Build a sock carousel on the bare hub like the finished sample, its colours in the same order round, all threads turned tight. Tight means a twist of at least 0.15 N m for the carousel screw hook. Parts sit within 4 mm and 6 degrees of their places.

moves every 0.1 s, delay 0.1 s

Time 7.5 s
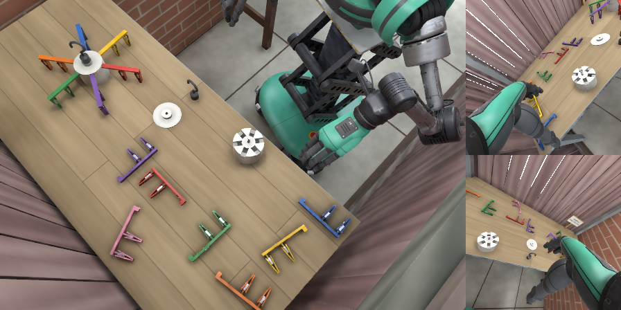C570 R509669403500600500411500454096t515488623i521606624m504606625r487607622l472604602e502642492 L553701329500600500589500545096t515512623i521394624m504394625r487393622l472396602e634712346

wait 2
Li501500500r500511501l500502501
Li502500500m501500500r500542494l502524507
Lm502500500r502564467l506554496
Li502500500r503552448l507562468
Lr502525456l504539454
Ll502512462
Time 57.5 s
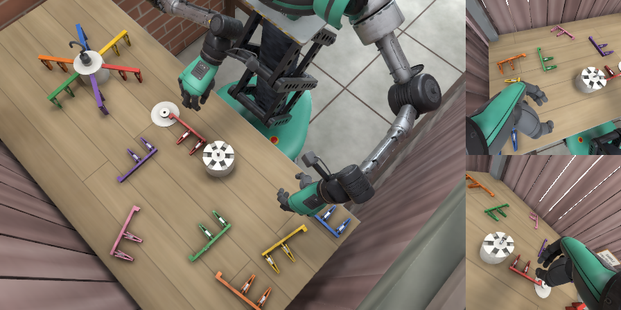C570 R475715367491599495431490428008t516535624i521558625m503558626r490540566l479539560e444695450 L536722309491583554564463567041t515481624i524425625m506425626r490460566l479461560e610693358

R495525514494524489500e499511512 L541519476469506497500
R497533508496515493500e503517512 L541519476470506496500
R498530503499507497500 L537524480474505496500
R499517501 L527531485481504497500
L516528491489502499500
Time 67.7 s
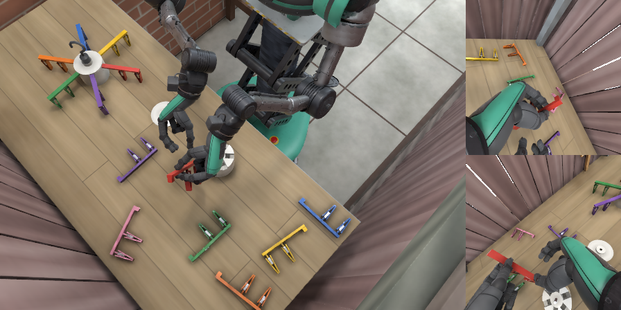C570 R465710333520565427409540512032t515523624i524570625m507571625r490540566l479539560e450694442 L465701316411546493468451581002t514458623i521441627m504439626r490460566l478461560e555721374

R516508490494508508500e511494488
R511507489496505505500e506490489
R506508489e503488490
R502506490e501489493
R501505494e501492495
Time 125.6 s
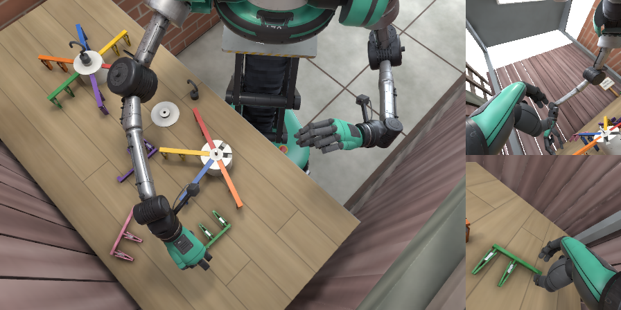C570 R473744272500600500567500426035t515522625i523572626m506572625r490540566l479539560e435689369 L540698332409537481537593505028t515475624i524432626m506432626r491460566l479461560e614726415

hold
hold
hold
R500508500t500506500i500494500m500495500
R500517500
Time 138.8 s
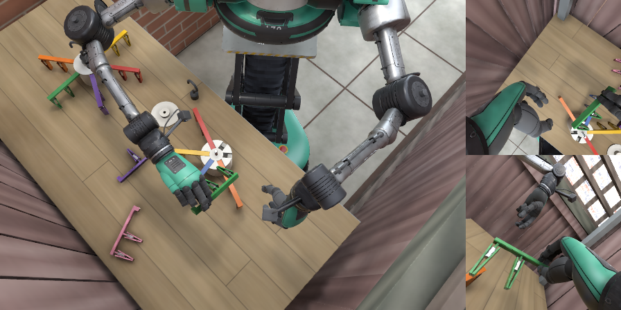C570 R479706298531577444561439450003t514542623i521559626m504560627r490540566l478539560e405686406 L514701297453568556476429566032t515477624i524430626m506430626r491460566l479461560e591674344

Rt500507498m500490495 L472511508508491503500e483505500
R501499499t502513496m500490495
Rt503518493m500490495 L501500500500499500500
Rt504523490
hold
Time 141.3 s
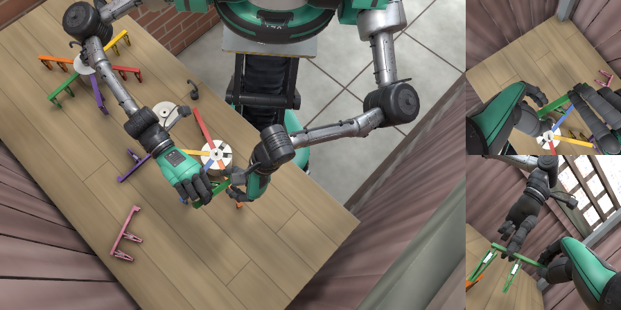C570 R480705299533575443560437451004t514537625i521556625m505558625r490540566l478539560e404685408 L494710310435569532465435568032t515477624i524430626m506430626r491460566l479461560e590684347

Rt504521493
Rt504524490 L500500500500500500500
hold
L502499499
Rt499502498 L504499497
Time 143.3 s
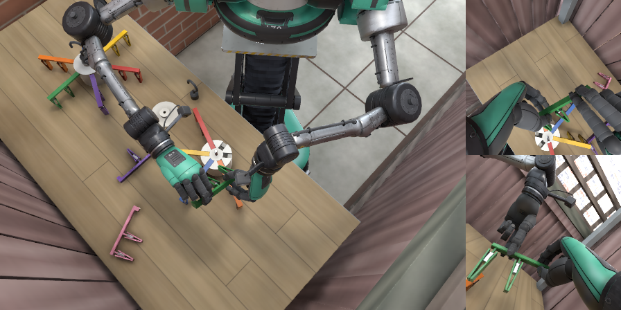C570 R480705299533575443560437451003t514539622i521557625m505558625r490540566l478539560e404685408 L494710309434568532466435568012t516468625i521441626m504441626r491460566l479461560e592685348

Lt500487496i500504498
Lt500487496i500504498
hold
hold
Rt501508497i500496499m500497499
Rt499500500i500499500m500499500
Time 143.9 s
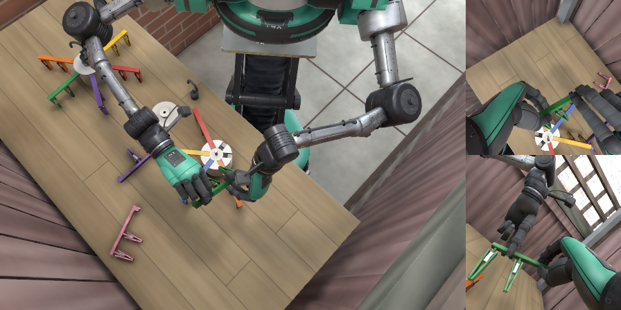C570 R480705299533575443560437451003t514539622i521557625m505558625r490540566l478539560e404685408 L494710309434568532466435568010t516467625i521442625m504442625r491460566l479461560e592685348

Rt500499500i500501500m500501500
Rt500499500i500502500m500502500
Rt500499500i500503500m500503500
Rt500498500i499503500m500503500
Rt501490501i500509500m500508500
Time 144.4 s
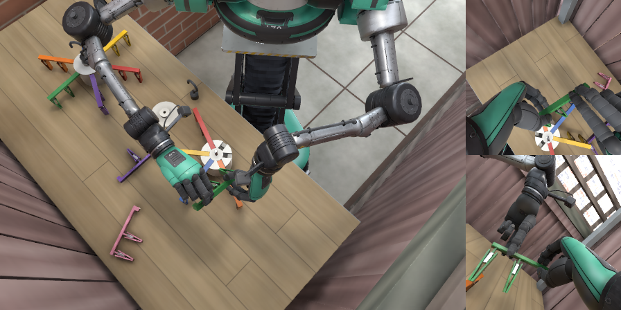C570 R480705299533575443560437451009t514537623i521559626m505561625r490540566l478539560e404685408 L494710309434568532466435568010t516467625i521442625m504443624r491460566l479461560e592685348

Rt501487501i501512500m501510500
R500500500t501488501i502510500
Ri502505500
hold
hold
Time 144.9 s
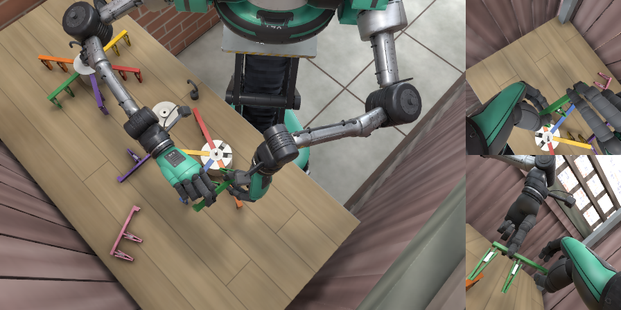C570 R480705298533575443560437451033t515523624i523571626m506571626r490540566l478539560e404685408 L494710309434568531466435568010t517467625i521442625m504443624r491460566l479461560e592685348

R497492506
R490478517
R480475526502500501500 L505502507495503497500
R470488529506500504500 L513505519486508491500
R462506526510500506500 L519508528479513487500
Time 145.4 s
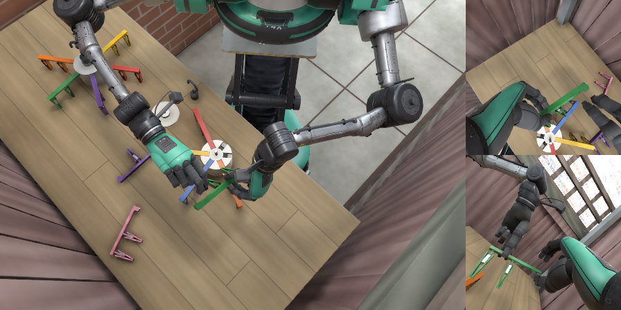C570 R474698306532577445561438450034t515522624i523571626m506571626r490540566l478539560e400678414 L496710311437571530466439572010t517467625i521442625m504443624r491460566l479461560e592685348

R458522521513500507500 L520510531477515486500e524493504
R456533517515500508500 L520511531478515485500
R455536515515500509500 L520511531478514485500
R454536515515500509500 L520511531478514485500
R454536516515501508500 L520511532477515485500
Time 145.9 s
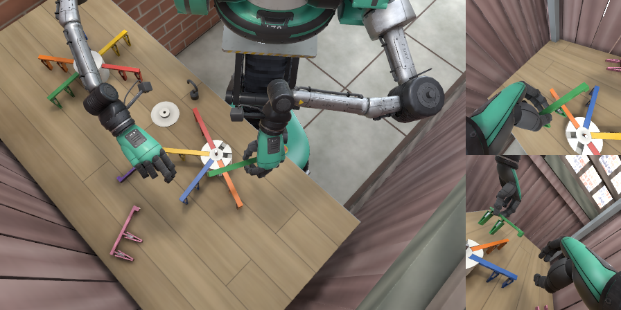C570 R451711317521591464567460438034t515522624i523571626m506571626r490540566l478539560e397664425 L508717326463593508478482596009t517467625i521442625m504443624r491460566l479461560e603683350

R455536516515501508500 L521512532477515485500
R455535516515501509500 L521513533478515485500e509496502
R455536515515500509500 L516519526482512488500e505499502
R455536515514501509500 L509529513489507493500e502506503
R462537513512501508500 L503528504496503497500
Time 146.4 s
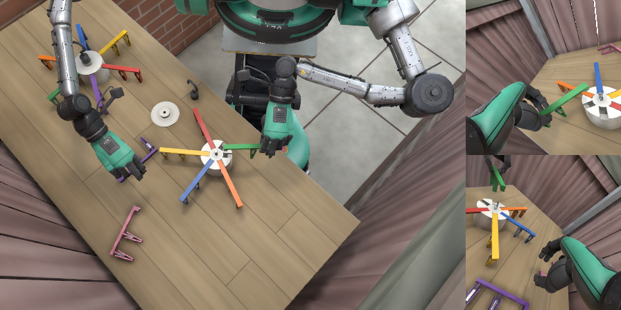C570 R427730326507599489571487430034t515522624i523571626m506571626r490540566l478539560e397662427 L518725340484596479502522598010t517467625i521442625m504443624r491460566l479461560e609681352

R473540509509500506500 L501516501
R486532504505500503500 L500504500
R495516502
hold
hold
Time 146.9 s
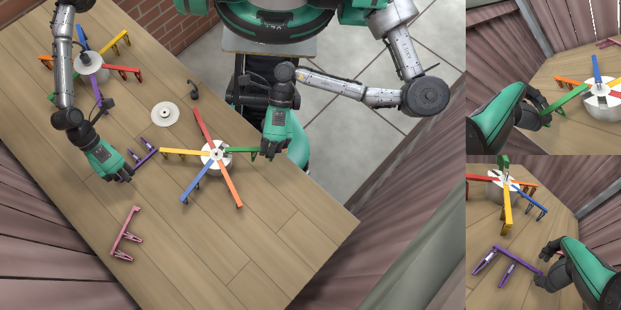C570 R417745330500600500571500429034t515522624i523571626m506571626r490540566l478539560e398669424 L518731340485596477504523597009t517467625i521442625m504443624r491460566l479461560e609684353

hold
hold
hold
R499500499 L499499499
hold
R500499499
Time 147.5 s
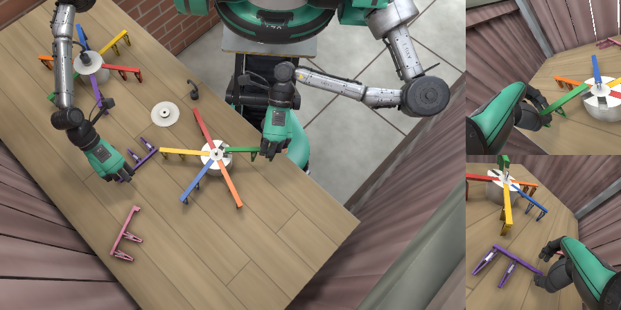C570 R417745330500600500571500429034t515522624i523571626m506571626r490540566l478539560e398669424 L518731340485596477504523597009t517467625i521442625m504443624r491460566l479461560e609684352

hold
hold
L500501498503502499500
L499503496506505498500
L499503494508506497500
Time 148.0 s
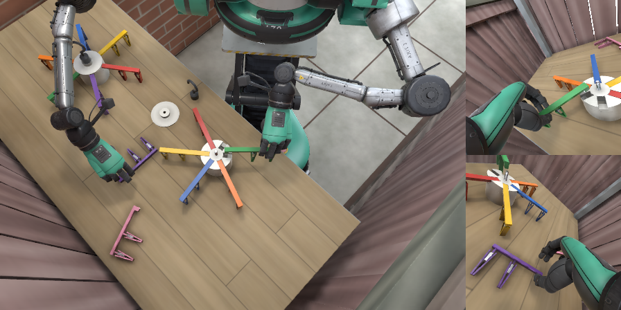C570 R417745330500600500571500429034t515522624i523571626m506571626r490540566l478539560e398669424 L518731340486597480506521598009t517467625i521442625m504443624r491460566l479461560e609684352

L499503494509506497500
L499503495509506497500
L499503495508505498500
L499501497505503499500
hold
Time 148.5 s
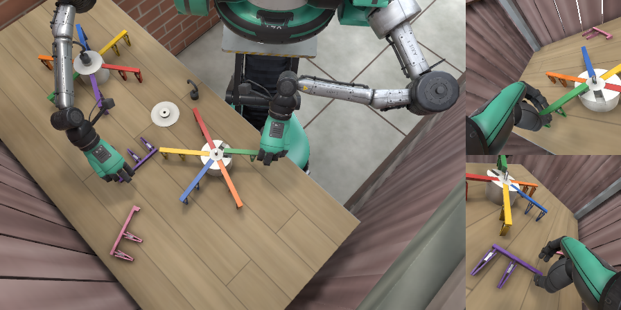C570 R417745330500600500571500429034t515522624i523571626m506571626r490540566l478539560e398669424 L518733337489599496516506598009t517467625i521442625m504443624r491460566l479461560e612681353

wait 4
L501501501
hold
hold
hold
R500509501t500504501i501495500m500495500 L500499499502501500500
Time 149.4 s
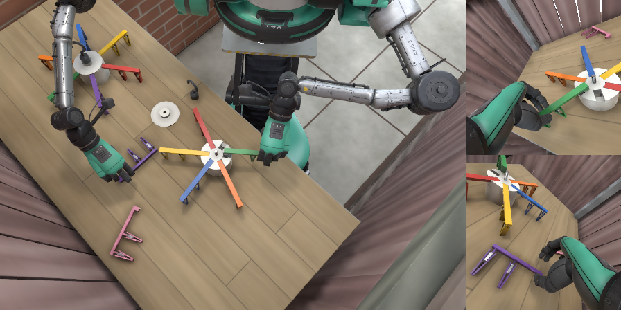C570 R417745330500600500571500429034t515522624i523571626m506571626r490540566l478539560e398669424 L518733338489599497517505598009t517467625i521442625m504443624r491460566l479461560e613681353

R500517501 L500500498503501500500
R500520500t500505500i500495500m500495500 L500502497503500501500
R499517500t500505499m500497499l501500499 L499505497
R500514500t501511497i499494498m500495498r500500498l501500498 L498507497500500500500
R500509500t500501500i500499500m500499500r500500501l501500500 L498507497e496500498
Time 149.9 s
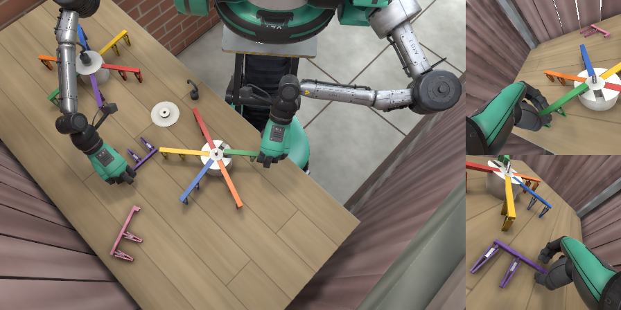C570 R417752330500600500571500429024t515527624i524566626m506566625r490540566l479539560e398673423 L517734337488599500517502598009t517467625i521442625m504443624r491460566l479461560e613681353

R500505500r500500501 L499508499
Rm500502501r500500501l500500501 L500509501
L500509501
L500507500
hold
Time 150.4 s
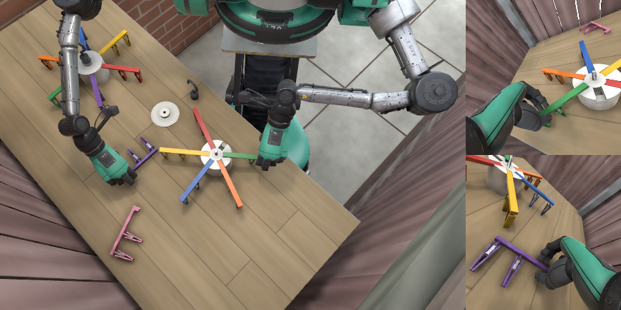C570 R417755330500600500571500429021t515529624i524565626m506565625r490540566l479539560e399675423 L517739336489599500518502598009t517467625i521442625m504443624r491460566l479461560e612682353

hold
L501501501
hold
Rt501508500i498495500m498493500
Rt502514499m498494501
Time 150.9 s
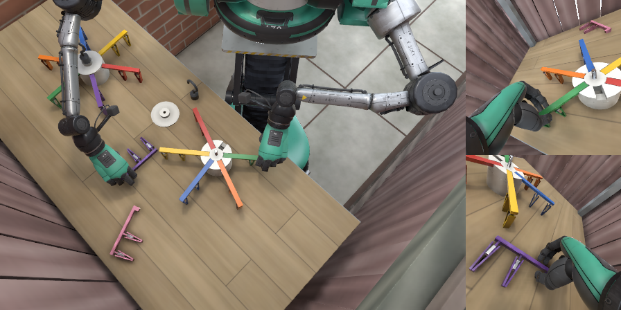C570 R417754330500600500571500429022t515529624i524565626m506565625r490540566l479539560e399675423 L517740336489599500518502598009t517467625i521442625m504443624r491460566l479461560e612683353

Ri498495500m498493500
Ri499495500
Rt500506499m500496499
Rt500509498i499493499m500494498
Rt500512496i499492498m501493497
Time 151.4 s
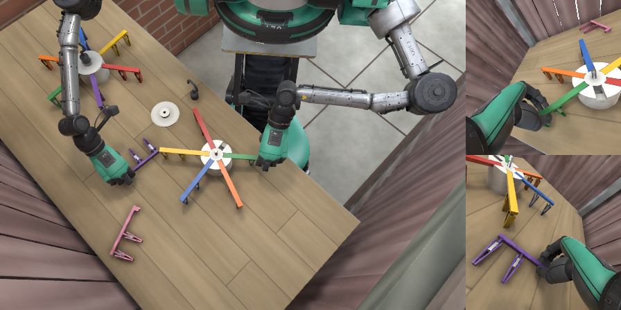C570 R417754330500600500571500429005t517539624i521560626m504559626r490540566l479539560e399675423 L517740336489599500518502598009t517467625i521442625m504443624r491460566l479461560e612683353

Rt500515494m501492496
Rm501491496
Rt499516493m500491495
hold
hold
